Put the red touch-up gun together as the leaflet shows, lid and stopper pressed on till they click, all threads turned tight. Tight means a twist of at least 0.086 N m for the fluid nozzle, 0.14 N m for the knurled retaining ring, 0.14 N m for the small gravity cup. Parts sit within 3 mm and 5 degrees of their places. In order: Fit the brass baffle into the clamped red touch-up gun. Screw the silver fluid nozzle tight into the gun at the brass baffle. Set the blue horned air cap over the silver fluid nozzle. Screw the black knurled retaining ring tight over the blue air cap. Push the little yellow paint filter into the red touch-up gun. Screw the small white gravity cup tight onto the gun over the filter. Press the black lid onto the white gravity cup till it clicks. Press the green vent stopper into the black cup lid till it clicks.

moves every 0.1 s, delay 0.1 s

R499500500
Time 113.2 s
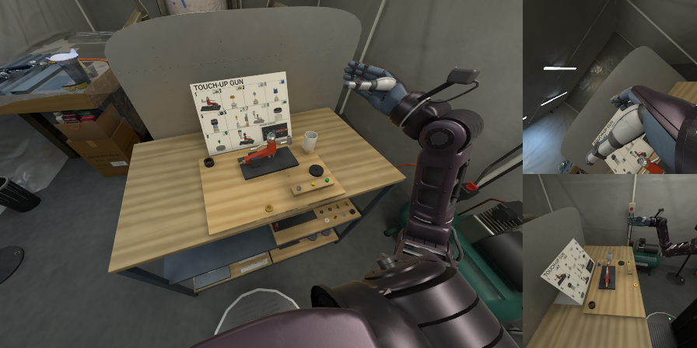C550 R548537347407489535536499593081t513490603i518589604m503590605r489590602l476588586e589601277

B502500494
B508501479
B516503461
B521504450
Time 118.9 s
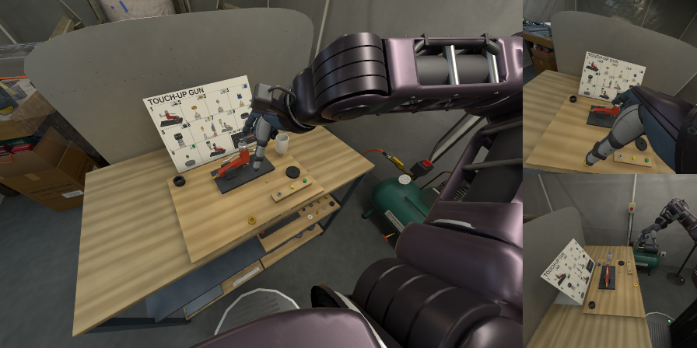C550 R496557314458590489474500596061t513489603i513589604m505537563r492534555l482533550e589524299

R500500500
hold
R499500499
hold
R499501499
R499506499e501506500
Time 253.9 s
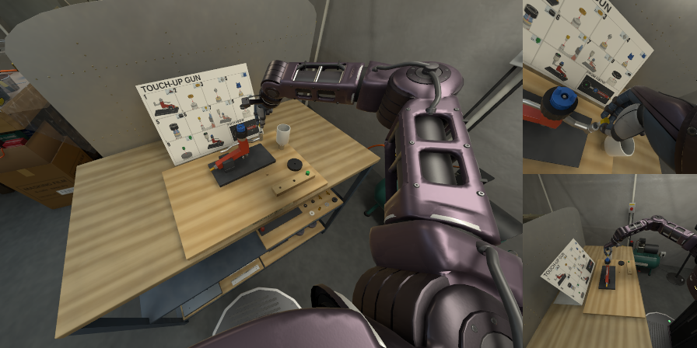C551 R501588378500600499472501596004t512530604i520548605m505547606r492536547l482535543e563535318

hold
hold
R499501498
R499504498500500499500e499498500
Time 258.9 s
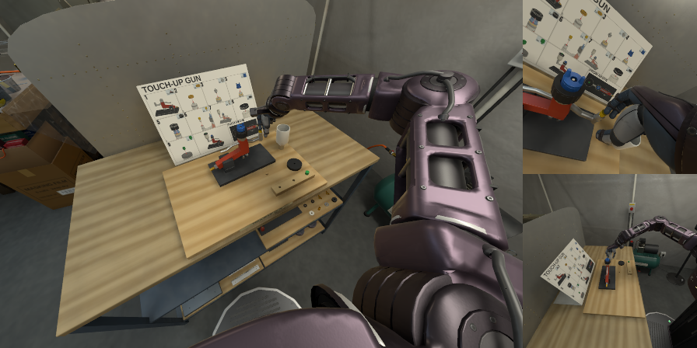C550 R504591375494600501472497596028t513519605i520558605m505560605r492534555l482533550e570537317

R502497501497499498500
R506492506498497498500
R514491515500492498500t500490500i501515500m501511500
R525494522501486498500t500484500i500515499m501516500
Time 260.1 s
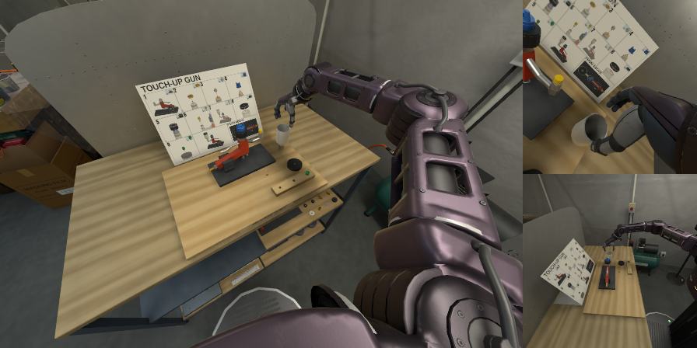C551 R523592391500600500441500580060t513503604i520576606m506575605r492534555l482533550e572544316

hold
R500508499e500501500
R500516499e500504500
R499519498
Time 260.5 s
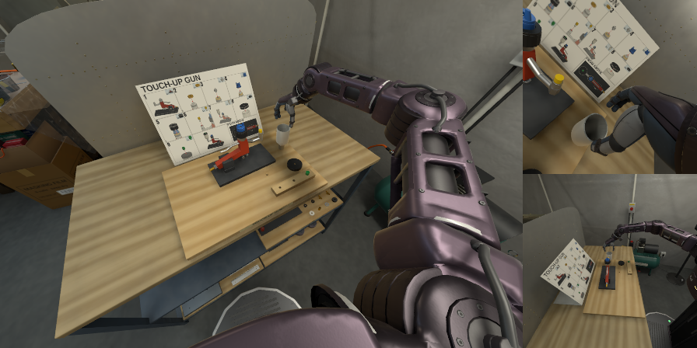C551 R523595391501600500441500581060t513503604i520576606m506575605r492534555l482533550e571545316

R499517498
R499515499
R500512499
R499507499
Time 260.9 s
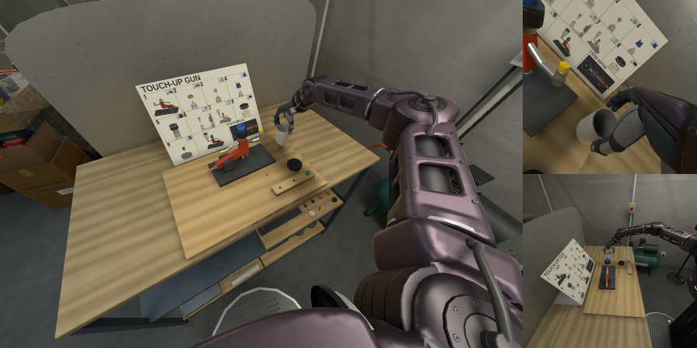C551 R523602391501600500441500581060t513503604i520576606m506575605r492534555l482533550e571548317

hold
hold
Rt500506500i500496500m500495500
hold
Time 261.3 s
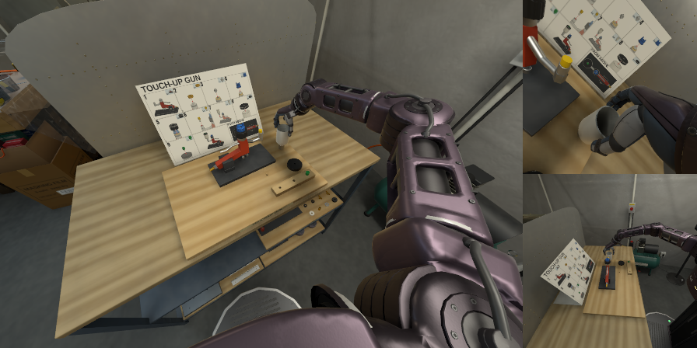C551 R523603391500600500441500581055t513505604i520574606m506573605r492534555l482533550e571548317

Rt500506500m500495500
Rt500505500i500496500m500495500
Rt500505500i500496500m500495500
Rt499500500i500496500m499500500
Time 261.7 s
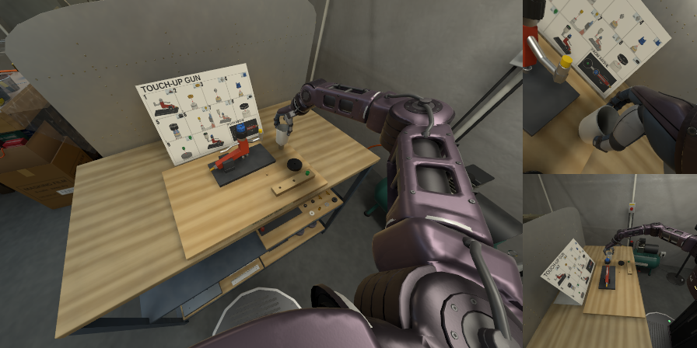C551 R523603391501600500441500581048t513509604i520569606m506569606r492534555l482533550e571548317

Ri500496500
Rt500504500i500499500m500498499
Rt501511500i500498500m500494499r500500499l500500499
Rt502516498i499495499m500492498r500500497l501500498
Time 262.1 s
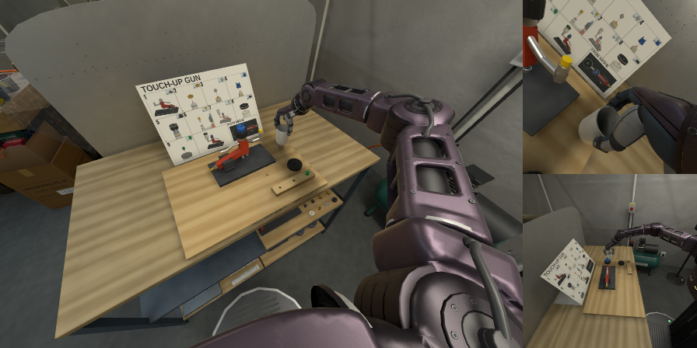C551 R523603391501600500441500581047t512509604i520569606m505569605r492534555l482533550e571548317

Ri499494499
Ri499493499m500492499l501500498
Rr500500498l500500498
Rr500500498l500500498
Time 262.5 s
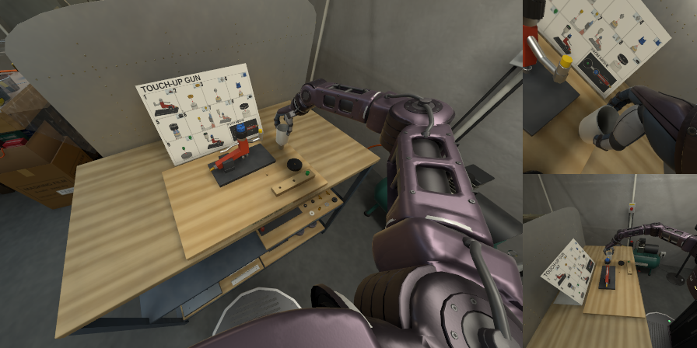C551 R523603391501600500441500581045t513510604i520568605m505569605r492534552l483533547e571548317

Rt500514499r500500498l500500498
hold
R500497498r500500498l500501498
R500492498
R499486499
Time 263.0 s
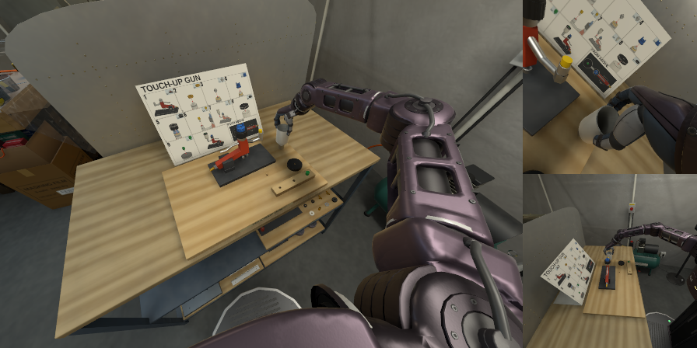C551 R523602391501600500441500581045t513510605i520568605m505569605r492534549l482533544e571548316

R499480499r500501498l500501499
R496473497500499500500
R492468494500496500500
R484462490500491500500
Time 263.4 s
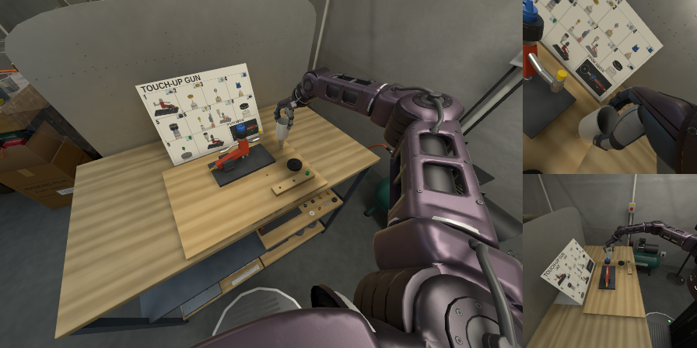C551 R522592390500600500439500579045t513510605i520568605m505569605r492535548l482534543e571544316

R476457485500485500500e494481500
R470452482501482500500r499501499l500501499
R468452480501481499500
R467457479500482499500
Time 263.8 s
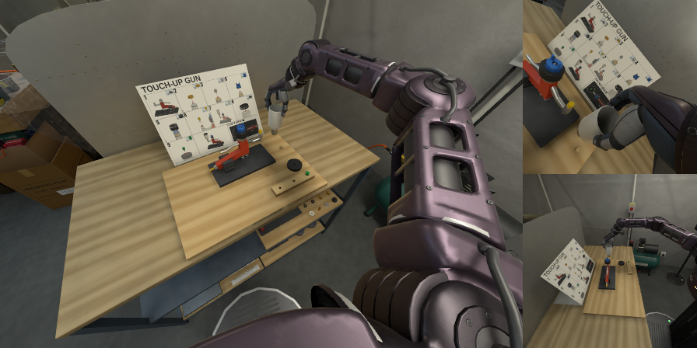C551 R509572383501600501421500561045t513510605i520568605m505569605r491536547l482535542e568537317

R468466480500483500500
R474482484500487500500
R485498490500493500500
R493506495500497500500
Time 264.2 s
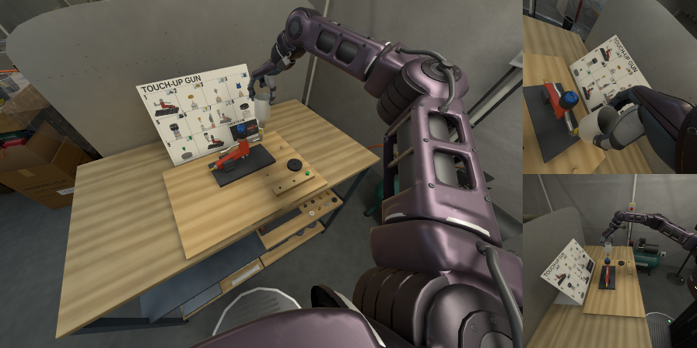C551 R501567378501600501413501549045t513510605i520568605m505569605r491536547l482535542e563534318

R498505497
hold
hold
hold
R500503499
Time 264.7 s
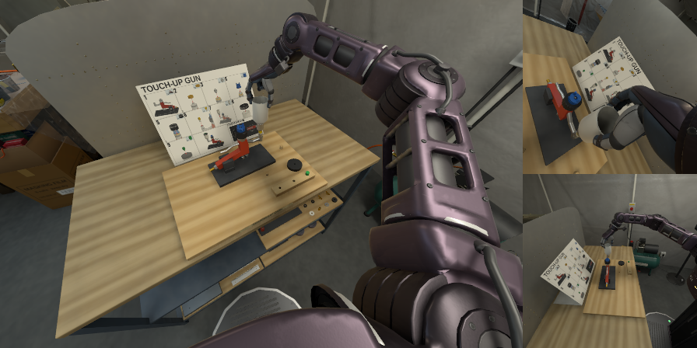C551 R501568378501600501412500548045t513510605i520568605m505569605r491536547l482535542e564535318

R500506500
R500507499
R500507499
R500506498
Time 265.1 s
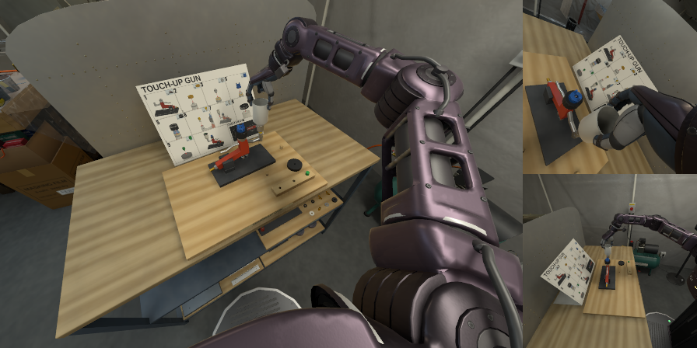C551 R501570378501600501412500548045t513510605i520568605m505569605r491536547l482535542e564536318

R499505499
hold
hold
R499501498
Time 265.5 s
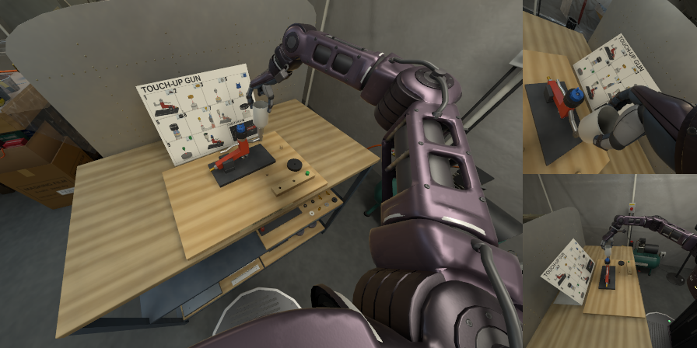C551 R501572378501600501412500548045t513510605i520568605m505569605r491536547l482535542e564537318

hold
hold
R499500499
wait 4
R499500498
R500500498e502496498
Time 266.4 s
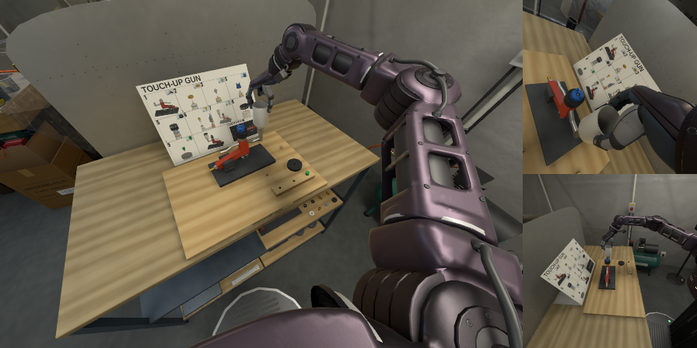C551 R501572378501600501412500548045t513510605i520568605m505569605r491536547l482535542e564537318

Re502496498
hold
R500498500
hold
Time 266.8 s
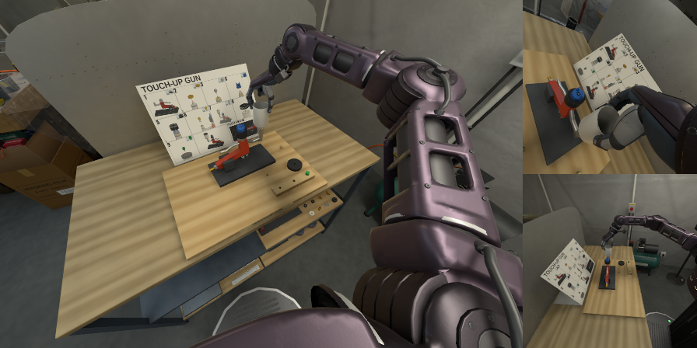C551 R501572378501600501412500548045t513510605i520568605m505569605r491536547l482535542e564536318

R499499499
hold
R498499499
hold
R499500498
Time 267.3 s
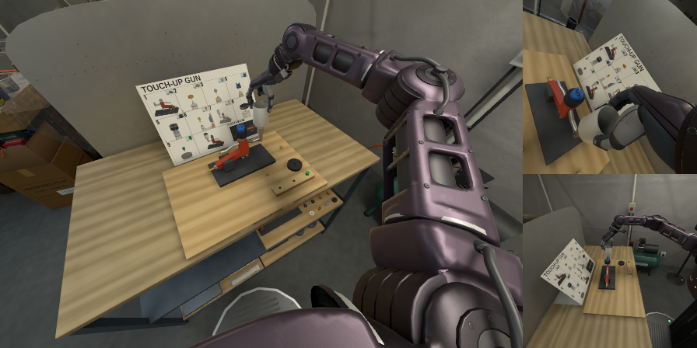C551 R501572378501600501412500548045t513510605i520568605m505569605r491536547l482535542e564536318

hold
hold
hold
R498501498501500499500
R498502497502500498500t500514498i500494500
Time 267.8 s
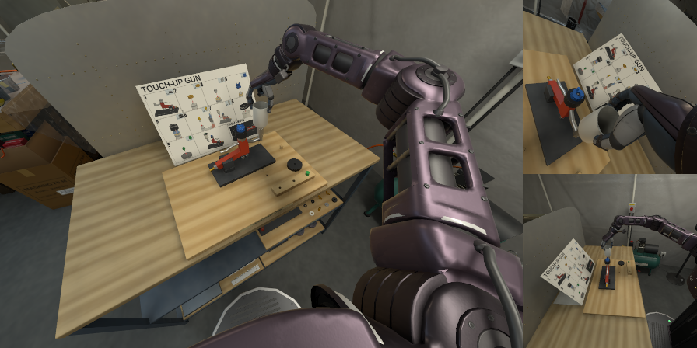C551 R501572378501600501412500548045t513510605i520568605m505569605r491536547l482535542e564536318

R498501498500500500500
R499500499498504502500
R500499500498521502500
R500499500499540501500
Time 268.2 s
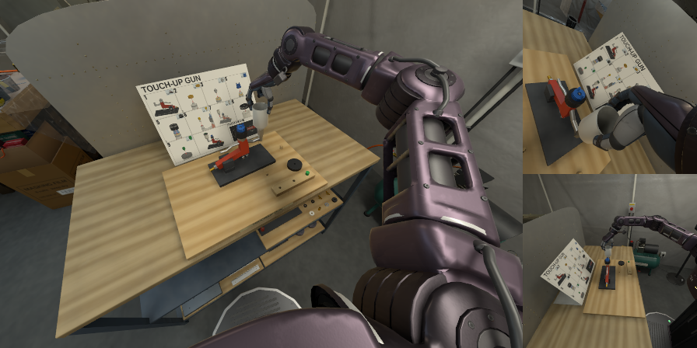C551 R500573378501600500415501552045t513510605i520568606m505568605r491536547l482535542e565535318

R500499499500552500500
R499499499500554500500
R499499499500555500500e477476500
R500499500501555500500
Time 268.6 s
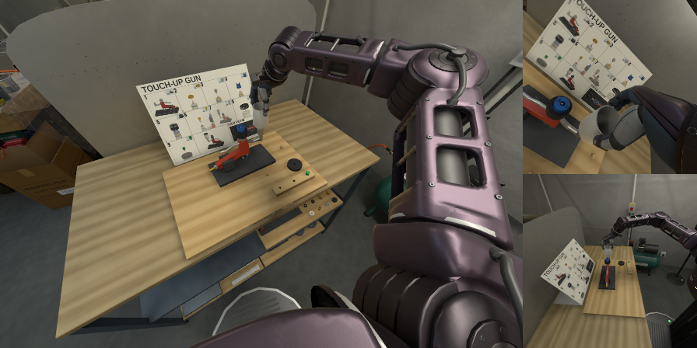C551 R501573378501600499467501594045t513510605i521568606m505568605r491536547l482535542e561526316

R500499499501555500500e459477502
R499500499500555500500e448474499
R500500499500554500500e438473494
R500499499500552500500t500510499i499496500m500495499e437482493
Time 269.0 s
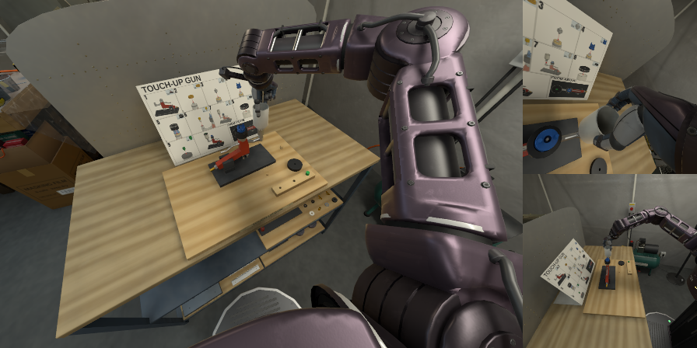C551 R501573378500600499550501587045t513510605i521568606m505568605r491536547l482535542e542516316

R500499499501537500500t500503500i500499500m500498500e453492494
R500499499501521500500t500499500i500501500m500501500
R500499498500508500500t501497500i500503500m500503500e487499498
R500499498t501497500i500504500m500504500
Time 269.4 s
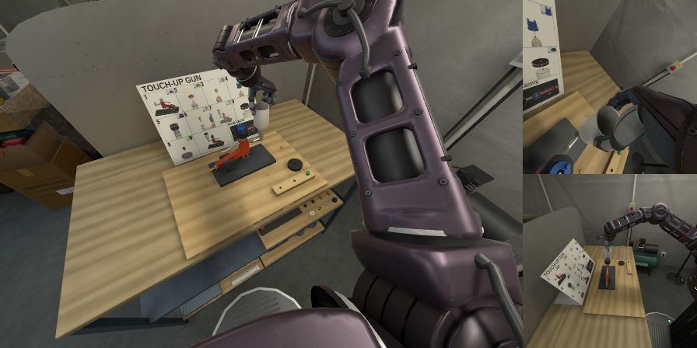C551 R501573378500600499577501563049t512507605i521569606m506570605r491536547l482535542e529514314

hold
Ri500502500
Rr500500503l500499503
R499499499500488500500r500499503
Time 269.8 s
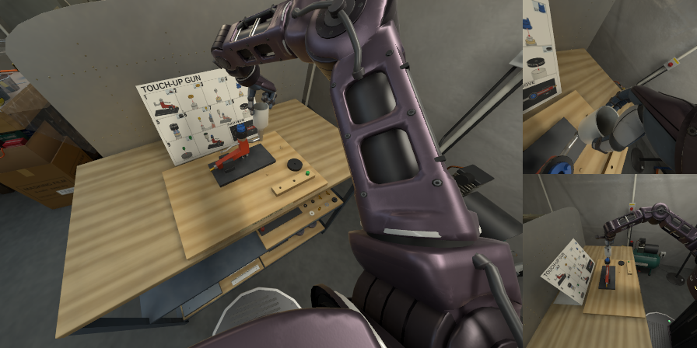C551 R501573378500600499577501563054t513506605i521572606m506573606r491536547l482535543e528514314

R499499499500466500500r500498506l501498505
R499500498500449500500i499500500r500500504l500499502e554497499
R499500497500442500500r500500503l501498503e566514504
R499499498500441501500r500500502l501499502e567530507
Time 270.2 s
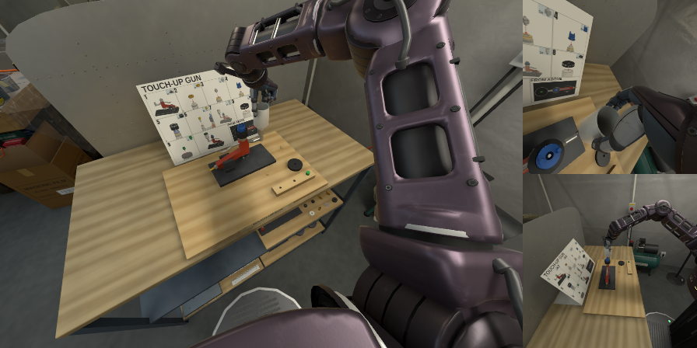C551 R500573378501600499519501598054t513506605i520572606m506573606r491535553l482533548e546514314

R499499500501441501500r500500502
R500499500501442501500l500500501
R499499499501443500500r500500501l500500501
R499499499500444500500
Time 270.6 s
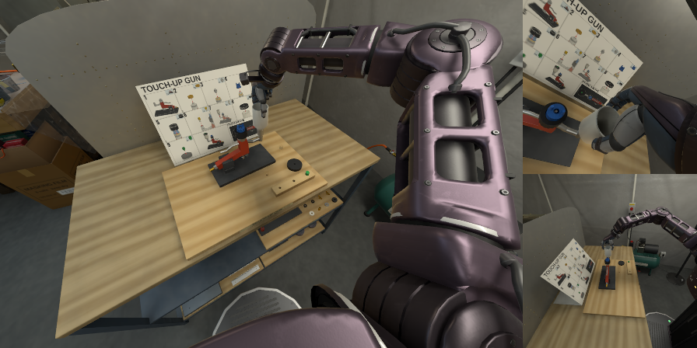C551 R500573378501600500451501587054t513506605i520572606m506573606r491534555l482532549e564526315

R500499499500447501500e504526507
R500500499500447501500
R499499499501446500500
R498500498501447500500t500505500i500497500m500495500
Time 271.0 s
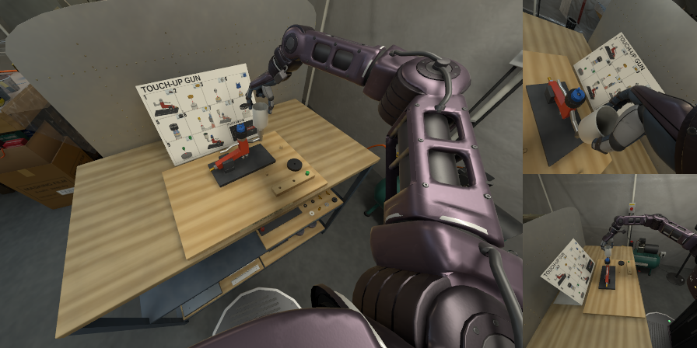C551 R500573378501600500405501531054t513506605i520572606m506573606r491534555l482532550e560536319

R498500498500462501500
R499500498500478500500i500496500m500495500
Rt499500500i500496500m500495500
R500499499501503499500i500496500m500499500
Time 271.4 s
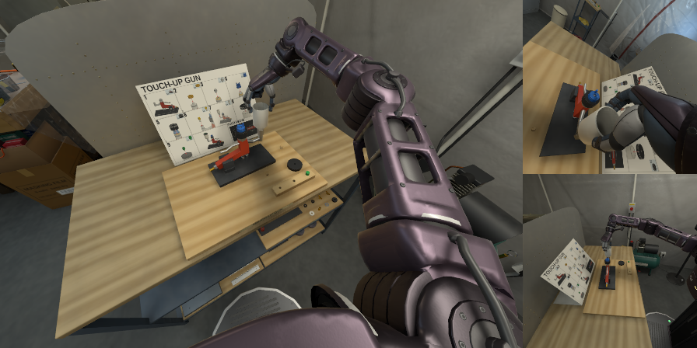C551 R500573378500600500400500494048t513507605i520569606m505568606r491534555l482532550e550539322

R500499500501524499500i500499500e527491493
R501499499500543499500t500506500m500498499
R501499498500554500500t501511500i500498500m500495499r500500498l500501499
R500499498501556501500t501514499i500494499m500493498l501500498
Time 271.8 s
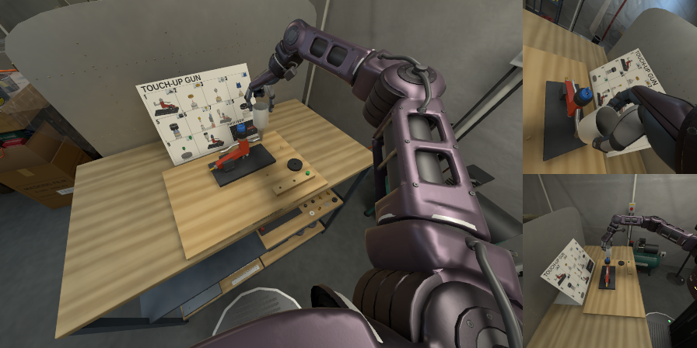C551 R501573378502600500409502542047t513509605i520569606m506569606r491534555l482532549e562534318

R499500499501555501500t501511499i499493499m500492498r500500498e509468487
R499500499501554501500i499492499m499491498r500500498l501501498
R499499498501555500500t501511499r500500498l501500498
R499499498500557500500r500500498e474482501
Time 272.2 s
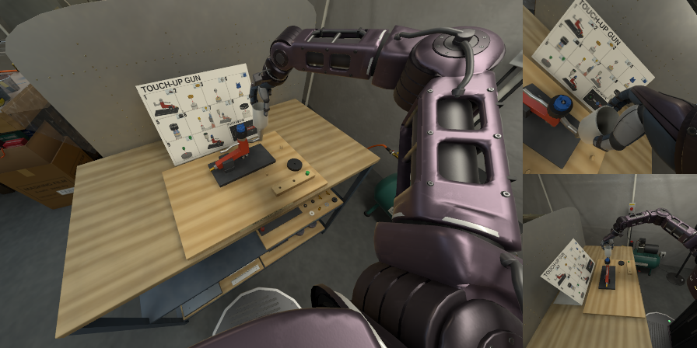C551 R501573378501600499472501596046t512509605i520568605m505568605r491534552l483533547e562522314

R499499499500559500500m500492499r500500498l500500498
R499499499501560500500e454487504
R499500498501559499500t501512499i499494500r500500498l500500498e444485501
R500500498500559499500t501511499i500495500m500494499l500500499e435488498
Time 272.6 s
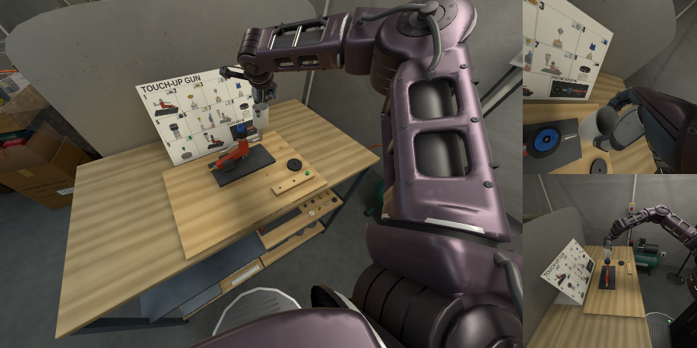C551 R501573378500600499541501591046t512509605i520567605m505567605r492534550l482533545e544516316

R499499498500546499500t500505500i500498500m500497500e444492495
R499499498501528499500t500499500i500501500m500501500r500500501l500500501e463496495
R499499498501512500500t500497500i500503500m500502500
R499499498500504500500t501496500i500504500m500503500
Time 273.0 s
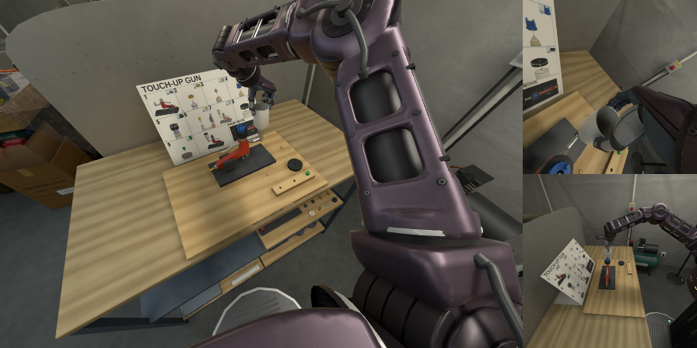C551 R501573378500600500577500563050t512507605i520569606m505570606r492534550l482533545e529514314

hold
Rt500499500m500503500r500500501l500500501
Ri500501500r500500502l500500502
R499499499500493500500t500501500r500499502l500500503
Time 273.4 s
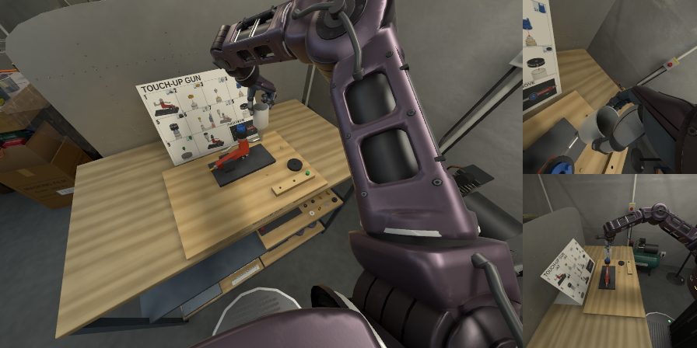C551 R501573378500600499577500564055t512505605i520572606m505572606r492534552l482533547e528514314

R500499499500472500500r500499502l501500503e524488496
R500500499500452500500r500500502l500500502e548491497
R500500497500442500500r500500502e566510503
R499499498500440501500l500500501e570530507
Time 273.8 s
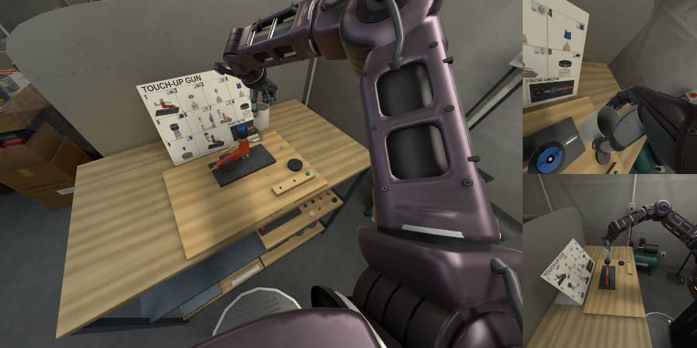C550 R501573378501600499523501597054t512506605i520572606m505573606r492533554l482533549e544513314

R499499500500439501500r500500501
R500498500500440501500r500501501
R499498499501442500500
R499499499501443500500
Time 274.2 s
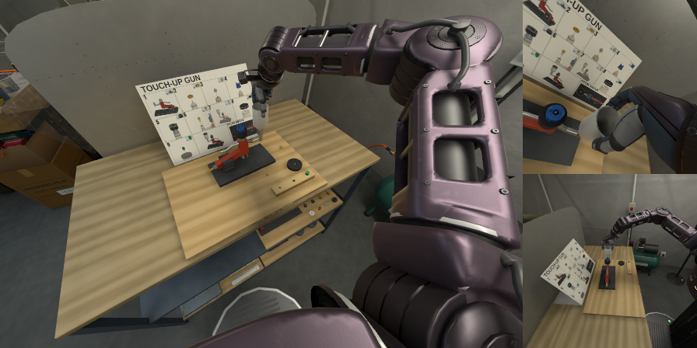C551 R500573378501600499453501588054t512506605i520572606m505573606r492534555l482533550e563525315

R499499499501444501500e506539511
R500500499500445501500t500504500i500496500m500495500
R501501499500455501500t500505500
R499500499500469501500m500495500
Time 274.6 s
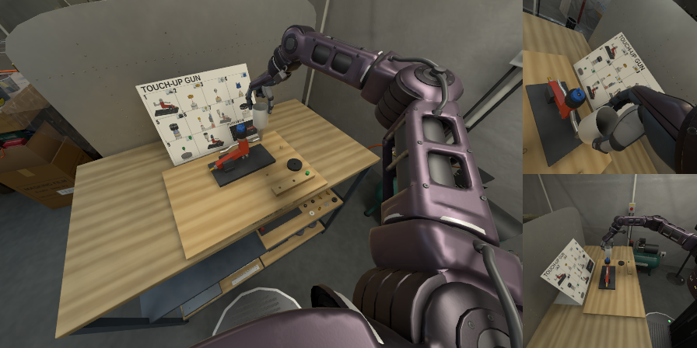C551 R500573378500600500407500536049t512508605i520570606m505569606r492534555l482533550e562538319

R498499498501484500500t500499500i500496500m500494500
R499499498501496500500t500502500i500499500m500499500
R500499498500519499500t500508500i499498500m500498499r500500499l500500499
R500500499500541499500t501514499i499497500m500496499r500500497l501500498
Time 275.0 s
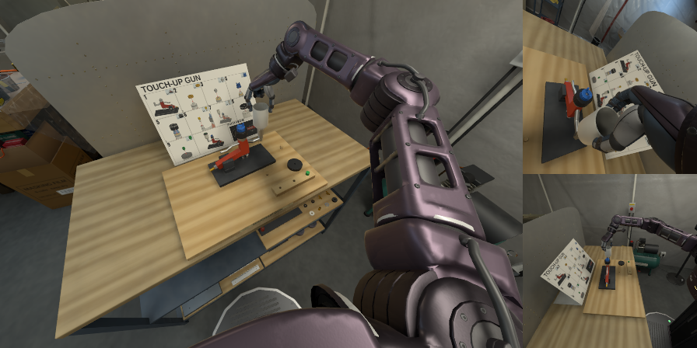C551 R501573378501600500408501538047t512509605i520568606m505568606r492534555l482533549e561538319

R500499498500554500500t502514498i499496499m500495498
R499499498500558500500i500494499m500493498l501500498
R498499499500559500500t502512499i500492499m500492498r500500498l501500498
R498499499501559500500r500500498
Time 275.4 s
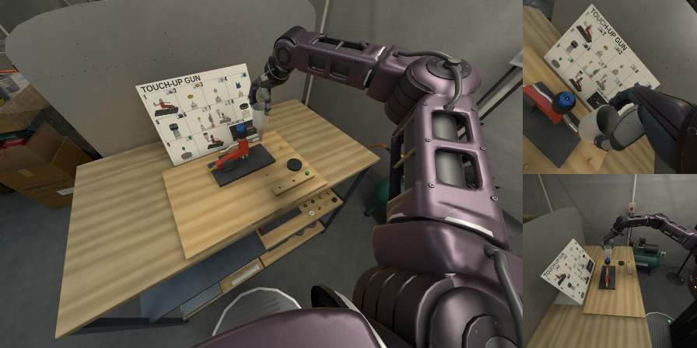C551 R501573378501600499463501593045t512510604i520568605m505568605r492534552l483533547e564530316

R498499499501560500500r500500498l500500498e468477502
R498499498500560500500e453468500
R498499498500561499500t503513499i499494500m500493499r500500498l500500498e439464496
R499499499500561499500t503512499i499495500m500494499e430470493
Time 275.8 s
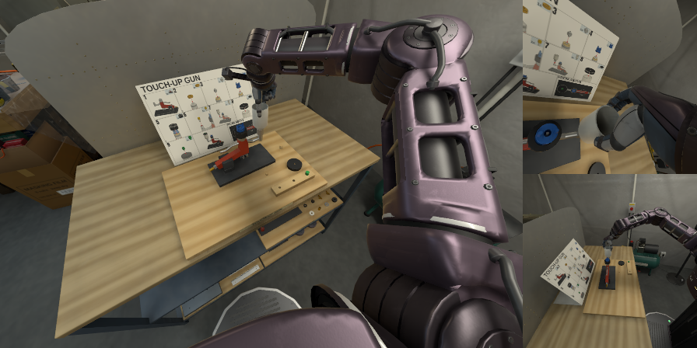C551 R500574378500600499533501594045t511510604i520568605m505567605r492534550l482533545e547519316

R499498499501551499500t501505500i500498500m500497500l500500499e438484494
R498498499501535499500t500499500i501500500m500501500r500500501l500500501e455494495
R499499499500519500500t500497500i500502500m500502500e473497496
Rt501496500i500504500m500504500
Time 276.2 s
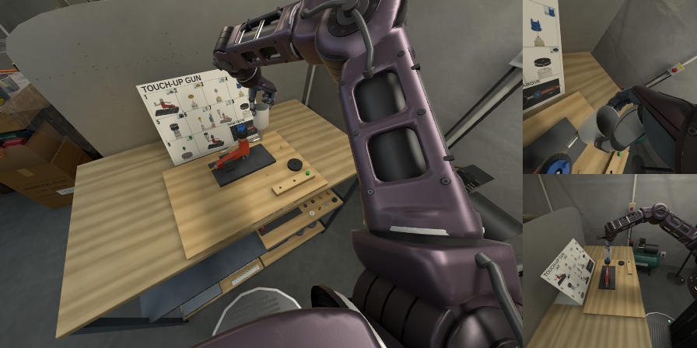C551 R501574378500600500577501564050t510507604i521569606m505569605r492534550l482533545e529514314

hold
hold
Rt501500500r500500502l500500501
R499499498500493499500m500501500r500500503
R499499499500472499500r500500503l500500501
